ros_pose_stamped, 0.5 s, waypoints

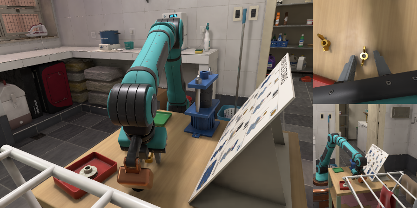R 853 -16 818, -46 0 -89, 0 100 0, 40. Camera 1333 107 1170, -91 -18 -36, -18 98 -5
pose: {position: {x: 0.8526, y: -0.0156, z: 0.8179}, orientation: {x: -0.001, y: -0.972, z: 0.000, w: 0.234}}
gripper: {position: 0.0398}

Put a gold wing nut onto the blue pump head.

pose: {position: {x: 0.8531, y: -0.0158, z: 0.8332}, orientation: {x: -0.014, y: -0.975, z: -0.003, w: 0.222}}
